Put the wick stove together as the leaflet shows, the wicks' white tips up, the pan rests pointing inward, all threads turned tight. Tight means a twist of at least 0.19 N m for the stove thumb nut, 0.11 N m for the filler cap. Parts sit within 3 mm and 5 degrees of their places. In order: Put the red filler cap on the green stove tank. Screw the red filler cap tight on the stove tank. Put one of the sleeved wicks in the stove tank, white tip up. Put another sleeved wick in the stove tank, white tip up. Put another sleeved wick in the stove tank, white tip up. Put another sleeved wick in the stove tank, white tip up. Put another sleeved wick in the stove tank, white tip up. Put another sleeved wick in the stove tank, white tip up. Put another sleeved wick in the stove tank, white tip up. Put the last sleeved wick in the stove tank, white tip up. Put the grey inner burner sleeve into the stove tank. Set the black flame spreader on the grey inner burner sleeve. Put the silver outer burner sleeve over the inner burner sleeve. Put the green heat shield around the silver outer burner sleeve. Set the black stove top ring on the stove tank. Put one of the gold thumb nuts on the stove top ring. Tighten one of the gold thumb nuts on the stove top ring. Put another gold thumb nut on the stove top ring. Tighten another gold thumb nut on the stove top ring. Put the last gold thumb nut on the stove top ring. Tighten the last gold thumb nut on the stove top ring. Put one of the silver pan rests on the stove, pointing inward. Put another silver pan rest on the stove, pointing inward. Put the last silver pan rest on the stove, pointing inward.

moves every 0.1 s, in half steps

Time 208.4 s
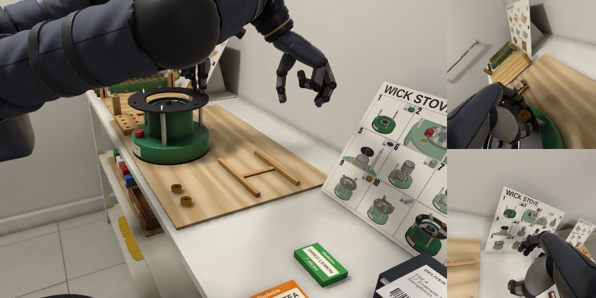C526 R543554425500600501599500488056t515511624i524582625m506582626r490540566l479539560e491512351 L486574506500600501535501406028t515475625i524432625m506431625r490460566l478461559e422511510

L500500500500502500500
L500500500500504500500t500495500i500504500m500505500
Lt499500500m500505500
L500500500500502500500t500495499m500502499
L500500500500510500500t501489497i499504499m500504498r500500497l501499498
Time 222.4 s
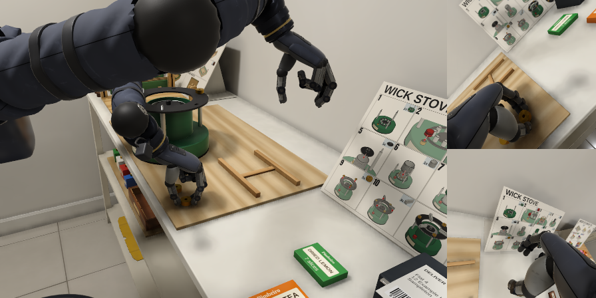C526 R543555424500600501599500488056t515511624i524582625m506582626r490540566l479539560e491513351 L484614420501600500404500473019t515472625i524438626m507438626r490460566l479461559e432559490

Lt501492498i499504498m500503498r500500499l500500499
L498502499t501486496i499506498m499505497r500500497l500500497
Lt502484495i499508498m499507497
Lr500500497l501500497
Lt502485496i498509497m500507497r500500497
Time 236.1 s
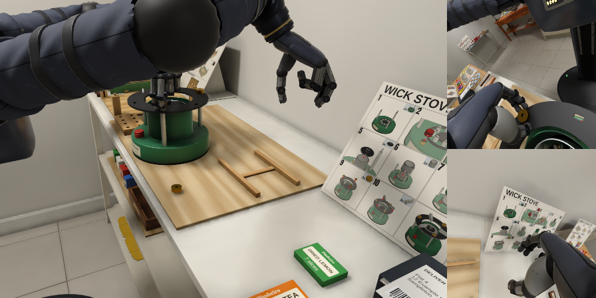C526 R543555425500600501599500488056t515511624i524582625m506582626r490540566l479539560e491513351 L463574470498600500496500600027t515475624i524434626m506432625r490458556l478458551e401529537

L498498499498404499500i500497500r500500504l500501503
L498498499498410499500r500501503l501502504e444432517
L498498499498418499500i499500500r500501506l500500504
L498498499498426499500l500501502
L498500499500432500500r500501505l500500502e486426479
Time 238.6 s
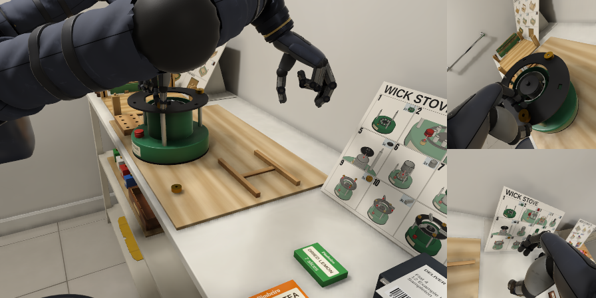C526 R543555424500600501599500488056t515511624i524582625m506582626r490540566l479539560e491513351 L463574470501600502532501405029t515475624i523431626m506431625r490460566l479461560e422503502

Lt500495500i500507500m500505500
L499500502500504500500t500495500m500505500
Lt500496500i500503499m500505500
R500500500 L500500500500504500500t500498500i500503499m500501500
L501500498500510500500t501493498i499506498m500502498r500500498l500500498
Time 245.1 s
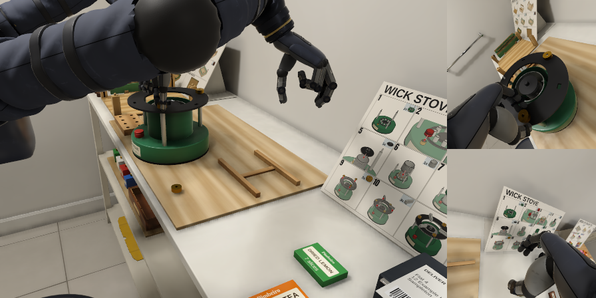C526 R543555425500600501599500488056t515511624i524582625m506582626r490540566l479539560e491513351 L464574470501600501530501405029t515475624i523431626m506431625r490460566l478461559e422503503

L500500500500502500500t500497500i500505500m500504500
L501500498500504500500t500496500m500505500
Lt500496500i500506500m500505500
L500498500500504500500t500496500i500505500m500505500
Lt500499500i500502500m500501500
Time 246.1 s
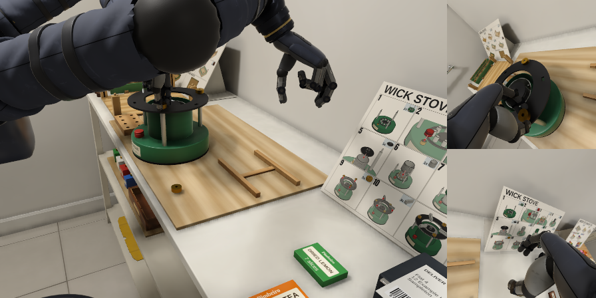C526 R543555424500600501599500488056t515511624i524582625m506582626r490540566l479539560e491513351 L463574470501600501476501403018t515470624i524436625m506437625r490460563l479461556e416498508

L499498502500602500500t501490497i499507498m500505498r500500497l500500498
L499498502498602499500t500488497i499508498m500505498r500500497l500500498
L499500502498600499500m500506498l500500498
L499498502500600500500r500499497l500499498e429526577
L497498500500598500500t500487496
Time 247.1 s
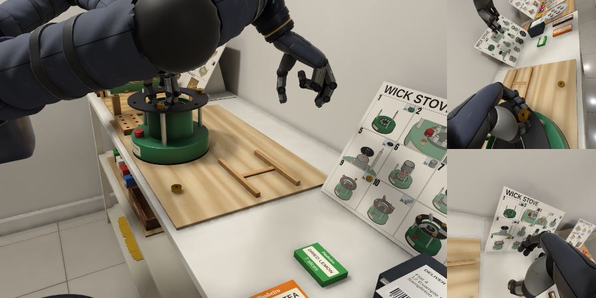C526 R543555425500600501599500488056t515511624i524582625m506582626r490540566l479539560e491513351 L463574471501600499410501543018t515470624i524436625m506437625r490459557l478459551e388510540

L499498502499568502500r499498499
L500500500499568502500
L500500500499574502500t500490497i499507498m500505498l500499500e525556504
L499500502500582500500t500493498i499506498m500504498
L500500500500590500500t500491498i499507498
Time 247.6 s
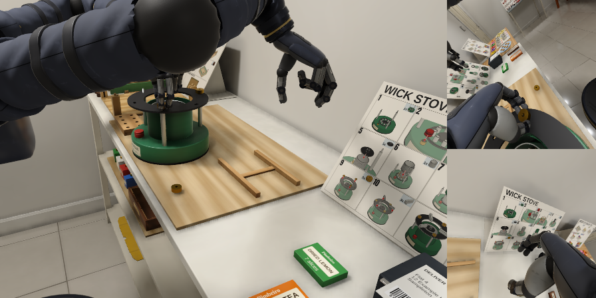C526 R543555425500600501599500488056t515511624i524582625m506582626r490540566l479539560e491513351 L463574471499600499458501591018t515470624i524436625m507437625r490457556l478458551e393523541

L500500500500598500500t500492498i499506498e567542466
L500500500500602500500
L500500500500602500500e574514444
L500500500501602498500
L500500500503600500500t501490497i499507498e569502432
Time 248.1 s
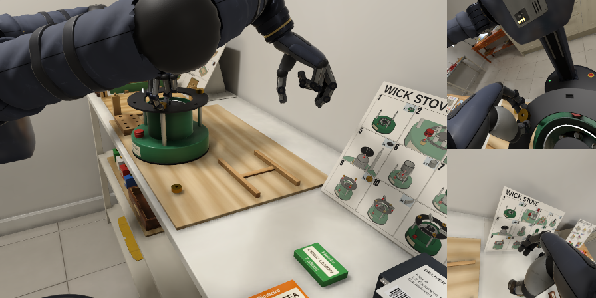C526 R543555425500600501599500488056t515511624i524582625m506582626r490540566l479539560e491513351 L464574471499600499549501587018t515470624i524436625m507437625r490457556l478458551e412531528

L499500502502570501500t501489497i499508498m499506498
L499500502502530501500t501488496
Lt500491498i499507499m500504499
Lt500492498i499506498m500503499
Lt500493498i499505498
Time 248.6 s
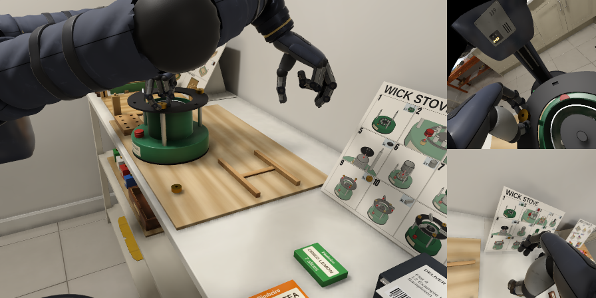C526 R543555425500600501599500488056t515511624i524582625m506582626r490540566l479539560e491513351 L464574471498600500574501567018t515470624i524437626m506437625r490457556l478458551e418531522

Lt500496499i500502499m500502499
L499500502500496500500t501500500i500499500m500500499
L499500502500466500500t501501500i500498500m500498500e479496524
L499500502500428500500t501503500i500497500m500497500
L496500502500406500500t500503500i500496500m500497500e435494563
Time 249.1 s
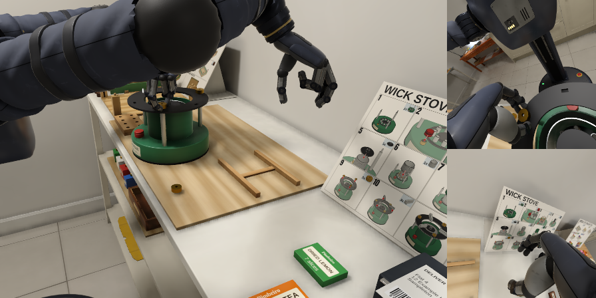C526 R544555424500600501599500488056t515511624i524582625m506582626r490540566l479539560e491513351 L464574471498600500546501589024t516473624i524434625m506434625r490457556l478458551e413531527

L496498502498398499500m500498500
L497498500500398497500t500501500i500499500e421480558
L498498499498398499500
L497498498498402499500i500499500m500499500r500502502l500501502e433460534
L497498498498410499500r500501504e441438520
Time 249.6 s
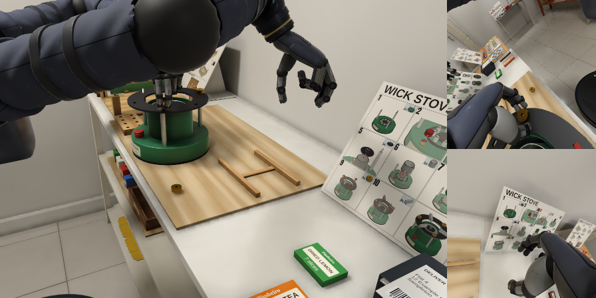C526 R543555425500600501599500488056t515511624i524582625m506582626r490540566l479539560e491513351 L463574471499600500455500589028t515474624i524431625m506432625r490458557l478458552e394524541

L498498499498418499500m500499500r500501503l501502505e458422502
L500498497498426499500
L500498497498432499500t500501500r500500502l500500503
L500498497500434500500r500500502l500500502
L498500499500436500500r500500502e504456478
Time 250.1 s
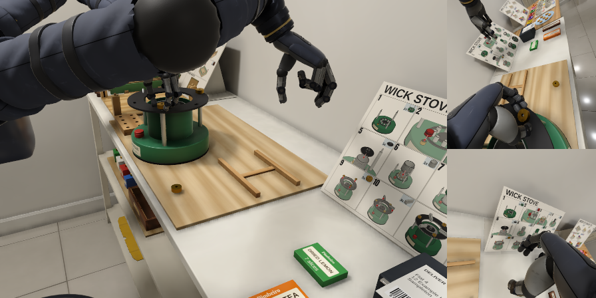C526 R543555425500600501599500488056t515511624i524582625m506582626r490540566l479539560e491513351 L463574470500600499409500542029t515475624i524431625m506432625r490459561l478460557e387504537

L498500499500436500500r500500502l501500501e515498491
L500500500500430500500i500501500r500500502l501500501e529522495
L501500498500418500500r500500502
L502498497500408500500r500500502l500501501
L502498497500402500500
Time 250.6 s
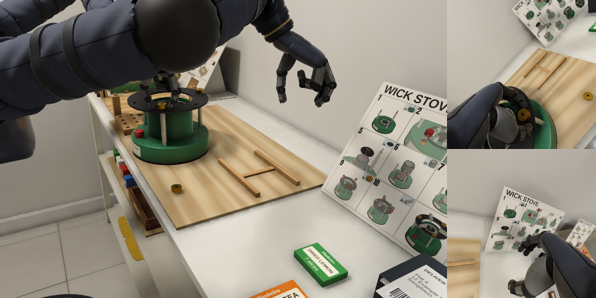C526 R543555425500600501599500488056t515511624i524582625m506582626r490540566l479539560e491513351 L463574470501600498405500468029t515475624i524432625m506432625r490459564l478460559e397503531

L501500498500400500500e572472424
L501500498502398501500r500501501l501500501
L502500501502398501500
L500500500500398503500r500501501e556490419
L500500500500398503500e545490423
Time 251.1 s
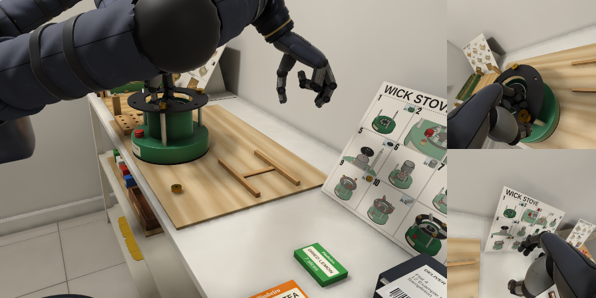C526 R543555425500600501599500488056t515511624i524582625m506582626r490540566l479539560e491513351 L464574470502600500471500404029t515475624i524432625m506432625r490460566l479461560e414499512

L498500499502398501500
L498500499502406501500
L500500500499442502500e524524483
L499500502499480502500
hold
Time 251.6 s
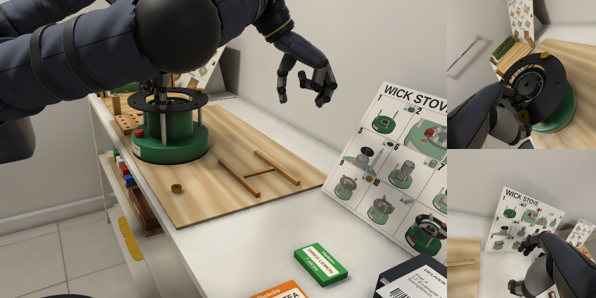C526 R544555425500600501599500488056t515511624i524582625m506582626r490540566l479539560e491513351 L463574470501600501526501404029t515475624i524432625m506432625r490460566l479461560e422502503

L500500500
L501500498
Lt500497500i500504500m500503500
Lt500496500i500505500m500504500
L499500502500502500500i500505500m500504500
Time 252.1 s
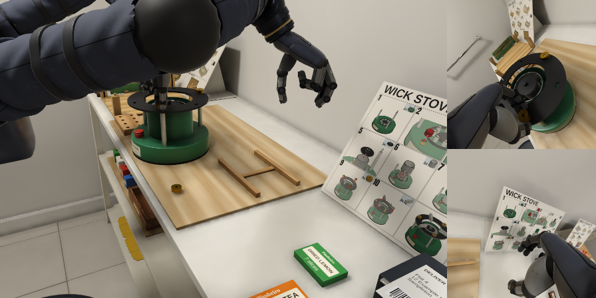C526 R543555425500600501599500488056t515511624i524582625m506582626r490540566l479539560e491513351 L464574470501600501526501403022t515472624i524436625m506435625r490460566l479461560e422502503

L498500499500504500500t500497500i500505500m500504500
Lt500501500m500504500
L500500500500504500500t500498499i499501499m500500499
L500500500500510500500t500493498i499503498m500502498r500500498l500500498
L498500499500544500500t501487497i499505498m500504498r500500497e480466502
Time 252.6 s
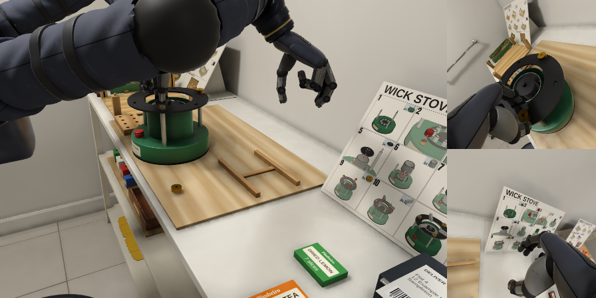C526 R544555425500600501599500488056t515511624i524582625m506582626r490540566l479539560e491513351 L464574470501600501517501401019t516471624i524437625m506436624r490460565l479461559e421502503

L500498500500580500500t500487497i499507498m500505498r500500497l501500497
L497498500500596500500r500500497
L498498503498598499500i499507498m500506498r500500497l501499497
L499498502498600499500r500500497
L499498502500600500500r500500497l500500498
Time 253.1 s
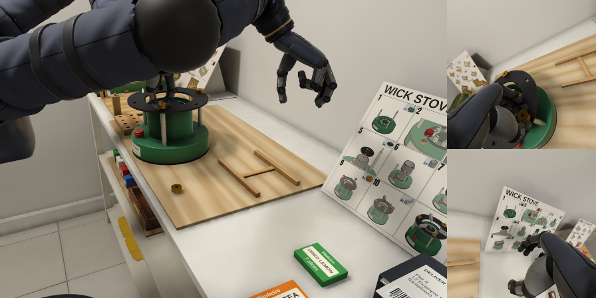C526 R543555425500600501599500488056t515511624i524582625m506582626r490540566l479539560e491513351 L464574470501600500432500427018t516470624i524438625m506437624r490460560l479460555e410497516

L499498502500598500500r500499497l500500498
L499500502498598499500e429526577
L499500502498600499500r500499498l500499498
L499498502498598499500
L499498502498586499500e450532545
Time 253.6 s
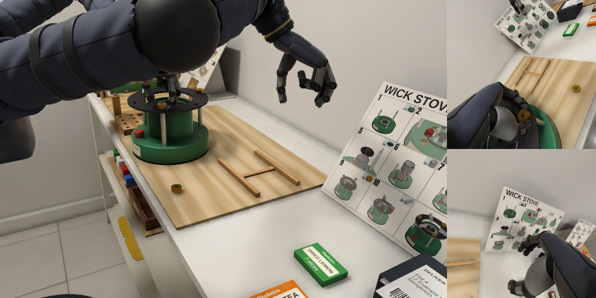C526 R543555425500600501599500488056t515511624i524582625m506582626r490540566l479539560e491513351 L463574470500600499401500511017t516470624i524438625m506437625r490459557l478459552e392505535

L500500503498576499500r500499499l500499499
L500500503498570499500
L500498503497568500500e489530517
L500498503499566502500r499499499
L502500501500568500500
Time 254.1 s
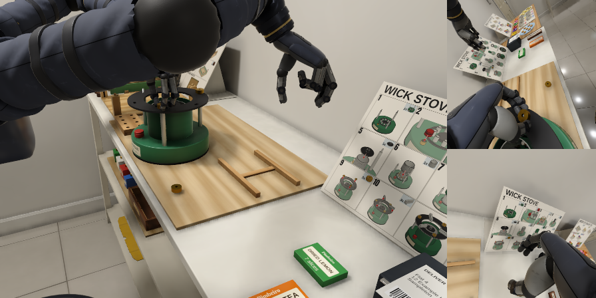C526 R543555425500600501599500488056t515511624i524582625m506582626r490540566l479539560e491513351 L463574470500600499428500570018t516470624i524438625m506437625r490458556l478458551e388513541

L502500501500574500500
L502500501499580502500e538556494
L502500501499588502500
L502500501499596502500e567540466
L502500501500600503500
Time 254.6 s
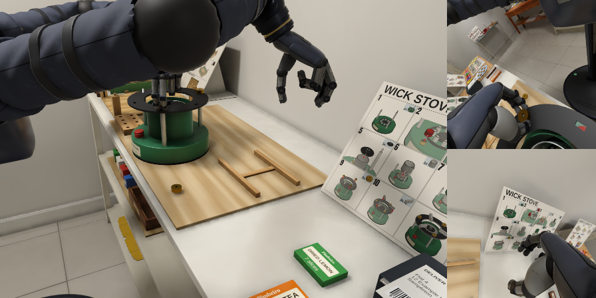C526 R543554425500600501599500488056t515511624i524582625m506582626r490540566l479539560e491513351 L463574471499600500502501600018t516470624i524438625m506437625r490457556l478458551e399527538

L500500500500600503500
L500500500500600503500e576508435
L501500498500598503500
L501498498502566501500
L500498500502526501500
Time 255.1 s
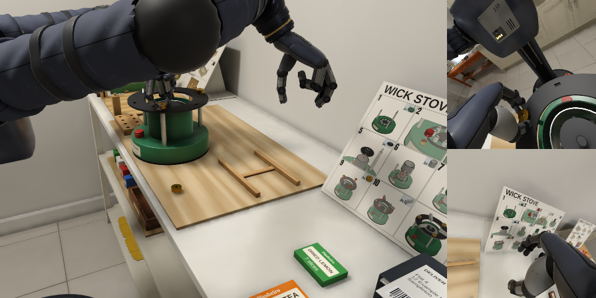C526 R544555424500600501599500488056t515511624i524582625m506582626r490540566l479539560e491513351 L464574471499600500571501571018t516470624i524438625m506437625r490457556l478458551e417531523

hold
Lt498488496
Lt498490497i499506498m500505498
Lt500496499i500502499m500502499
L500500500500496500500t501501500i500499500m500499500
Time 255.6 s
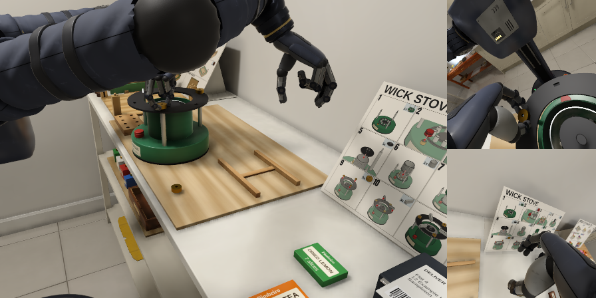C526 R543555425500600501599500488056t515511624i524582625m506582626r490540566l479539560e491513351 L464574471498600501571501570019t516470624i524437625m506436625r490457556l478458551e417531523

L500500500500464500500t501502500i500498500m500498500
L497500500500426500500t500503500i500497500m500497500e449494552
L496500502500406500500t500503500i500497500
L496498502498402499500t500502500e427486560
L497498500498402499500i500498500m500499500r500501502l500501501
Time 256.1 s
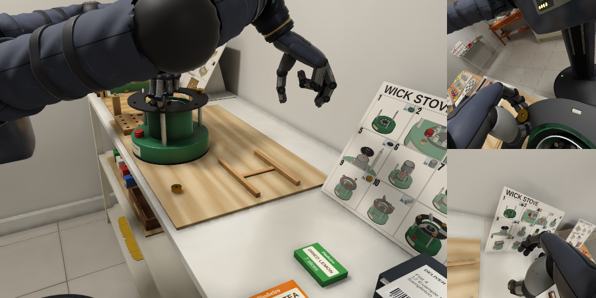C526 R543554425500600501599500488056t515511624i524582625m506582626r490540566l479539560e491513351 L463574471498600500505500600026t516474624i524433625m506433625r490458556l478458551e404529534

L498498499498402499500m500499500r500501504l501502503e428468543
L498500499498406499500t499501500i499499500r500502507l501503504
L498500499498410499500i499499500l501501505e444436517
L498498499498418499500m500499500r500500504e460420499
L498498499498428499500r500500502l500500503
